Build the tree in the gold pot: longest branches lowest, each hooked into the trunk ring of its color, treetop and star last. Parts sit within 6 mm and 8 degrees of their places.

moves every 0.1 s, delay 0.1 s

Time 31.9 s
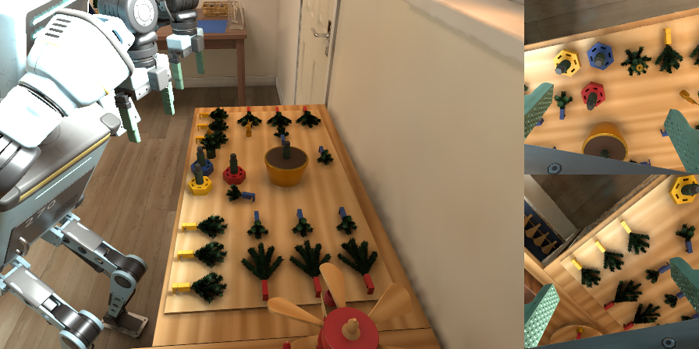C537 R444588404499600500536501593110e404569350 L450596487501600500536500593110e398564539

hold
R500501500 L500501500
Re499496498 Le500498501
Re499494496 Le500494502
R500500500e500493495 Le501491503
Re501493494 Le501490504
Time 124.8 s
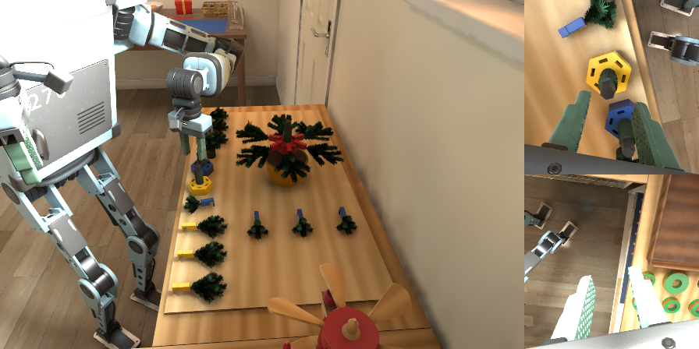C537 R412581355500600500540500408034e353560318 L454641457500600500411500545042e472594531

L500501500
hold
hold
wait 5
L501508501500499500500
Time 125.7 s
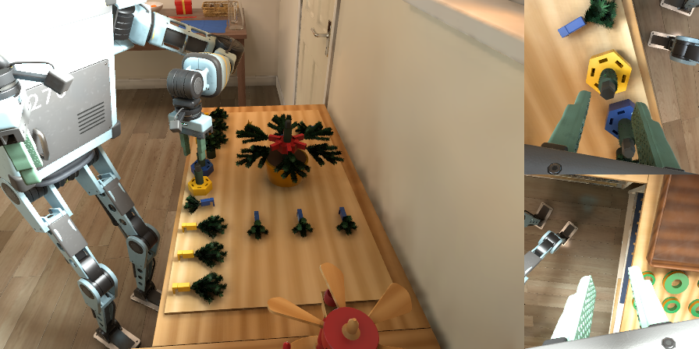C537 R412581355500600500540500408034e353560318 L454642457500600500411500545042e472594531

L503517501
L503524500
L503525500
L501519500
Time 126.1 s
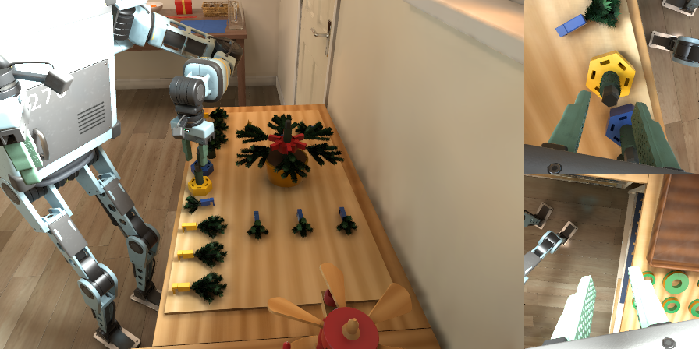C537 R412581355500600500540500408034e353560318 L455650457500600500410500544042e470597532

L500510500500499500460
L500504500500499500460
L501501500500500500464
hold
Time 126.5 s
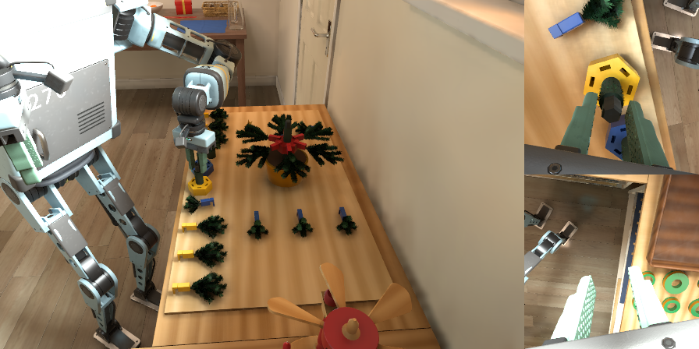C537 R412581355500600500540500408034e353560318 L455654457500600500410500543022e470598532

L500500500
hold
L500499500
L500495500
L500487500
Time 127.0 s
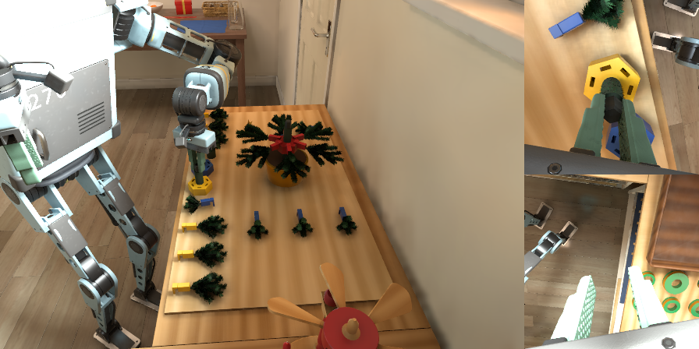C537 R412581355500600500540500408034e353560318 L455653457500600500410500544015e470598532

L502470500
L504453501
L510442504
L517438507501500500500
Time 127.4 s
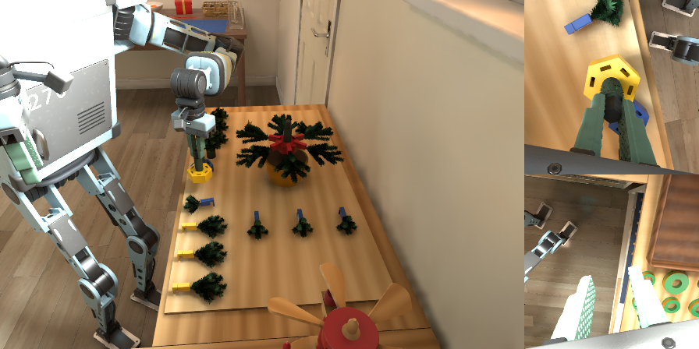C537 R412581355500600500540500408034e353560318 L457635458500600500410500544015e473590532

L528441511e510461509
L537448514e507456515
L546455517e502464519
L552463520e498470519
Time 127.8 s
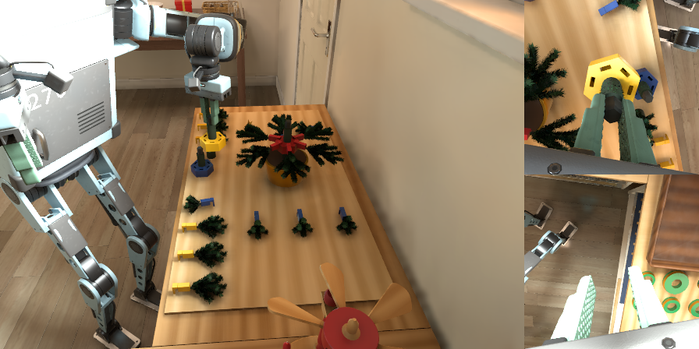C537 R412581355500600500540500408034e353560318 L472611463500600500410500544015e476574537

L557471522e497473517
L559476522500500499500e497480512
L556484521
L550488519
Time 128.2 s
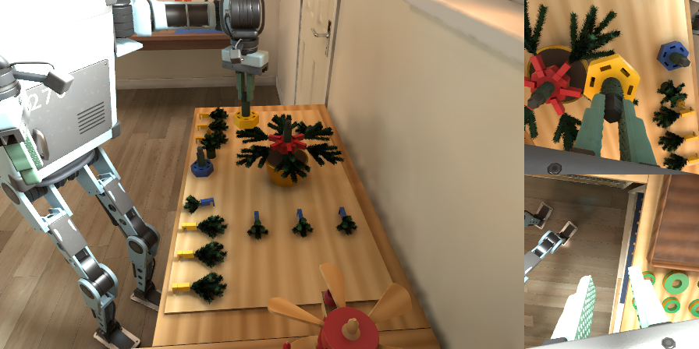C537 R412581355500600500540500408034e353559318 L496600472499600500410500544015e475565543

L535495514501500499500
L519498507
L507500502
L502500500
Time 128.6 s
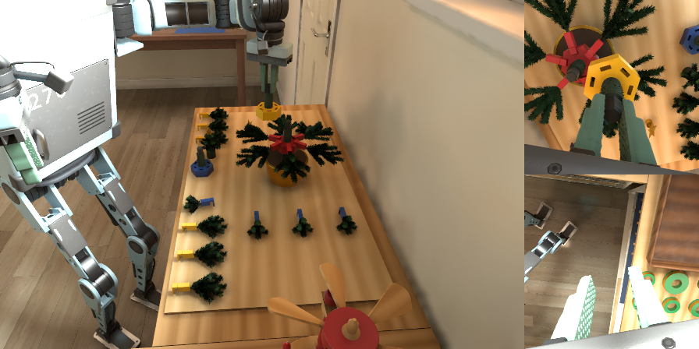C537 R412581355500600500540500408034e353560318 L507599476500600500410500543015e475565543

hold
hold
L502500499
L506501498
L514502497
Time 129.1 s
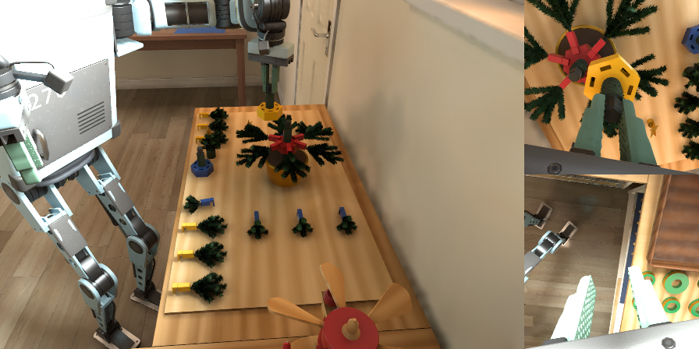C537 R412581355500600500540500408034e353559318 L508599475500600500410500544015e476565542

L522503497
L526503496500500499500
L525503496
L517502497
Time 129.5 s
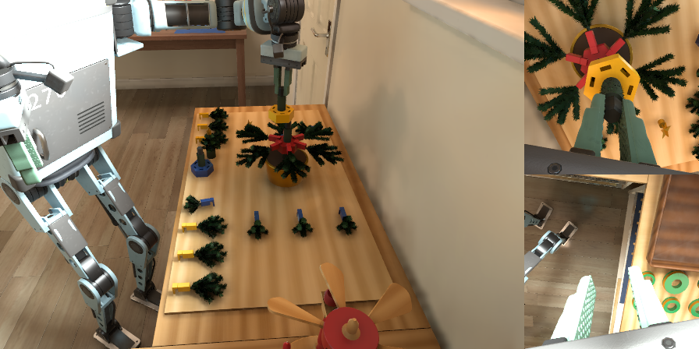C537 R412581355500600500540500408034e353560318 L518600473501600500410500543015e478565536

L509501498
L504502499
L501504500
L499506500
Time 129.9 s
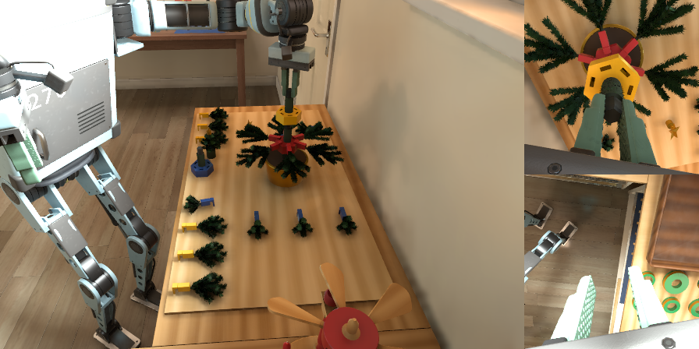C537 R412581355500600500540500408034e353559318 L520601473501600500410501543015e478565534

L500507500
hold
L500501501
hold
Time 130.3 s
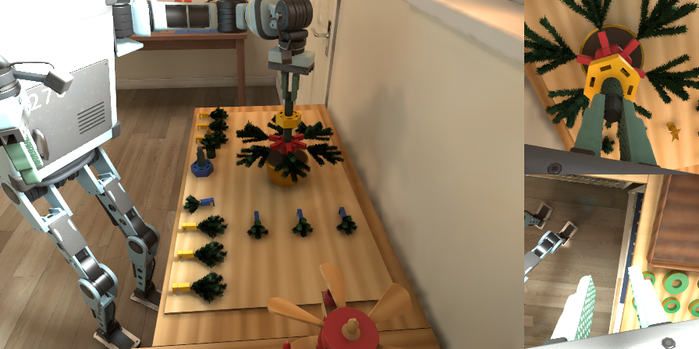C537 R412581355500600500540500408034e353560318 L520603473501600500410501543015e478566535

hold
L500507500
L500514500
L500512500
